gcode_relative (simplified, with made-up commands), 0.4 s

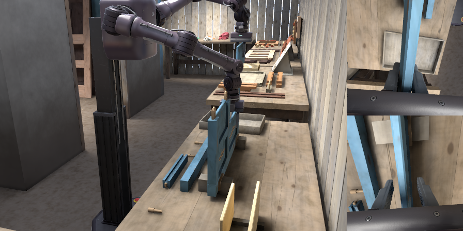R 527 25 155, 0 0 -100, 100 -1 0, 42. L 526 337 449, 0 0 -100, -100 1 0, 18. Base. Camera 738 -1518 692, -30 91 -30, 95 30 -3

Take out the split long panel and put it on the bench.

T1 G91 G1 X0.7 Y0.4 Z-29.2 A-0.1 B0.3 C0.0 S1.8
T2 G91 G1 X0.0 Y0.0 Z0.0 A0.0 B0.0 C0.0 S0.2
